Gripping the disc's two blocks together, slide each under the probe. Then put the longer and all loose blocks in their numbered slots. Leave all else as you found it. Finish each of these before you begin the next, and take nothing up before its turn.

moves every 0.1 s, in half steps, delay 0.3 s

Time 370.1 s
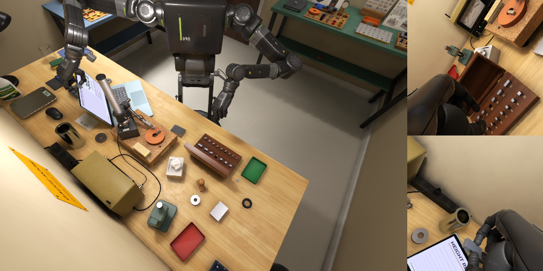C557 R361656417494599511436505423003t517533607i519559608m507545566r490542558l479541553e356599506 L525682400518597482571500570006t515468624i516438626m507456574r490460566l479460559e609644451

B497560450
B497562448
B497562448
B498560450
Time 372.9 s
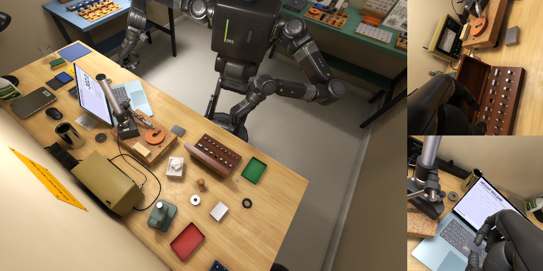C557 R414656455510599503415510448003t517533607i519559608m507545566r490542558l479541553e425602545 L546681390508597479597497525010t515471624i516436626m507456574r490460566l479460559e643642406

R607534454477496470500 L477490513512542499500
R607534454477496470500 L477490515510542498500
R609534455477496470500t500503499 L475490514511540497500
R607534454479498471500 L475490514511540497500
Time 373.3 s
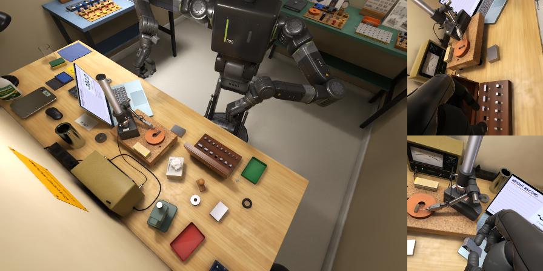C557 R436661445529595489419518444003t518533607i518559608m507544567r490542559l478540554e422608540 L540679393505599485600495497010t515471624i516436626m507456574r490460566l479460559e638640403

R607536454479498471500i501496498 L477490513510538498500
R607538454477496470500i500497498m500501499r500500499l500500499 L483492511507530499500
R608538457477496470500 L490494506505520498500
R608536457477496470500t501504498i501496498 L496496503503510499500
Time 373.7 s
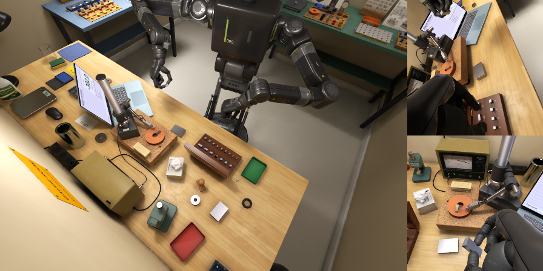C557 R460669434549583475426525438002t518533606i518559608m507544567r490542559l478540554e420619533 L535677397503600492594494466010t515471624i516436626m507456574r490460566l479460559e630640399

R607536454478498473500m500500499e532608451
R607538454478498473500t500505498i501495498m500500498r499501498l500501499e544610455
R607538454478498473500t500506497i501494497e556612461
R609540455477498470500m500500498l500501498e570614469
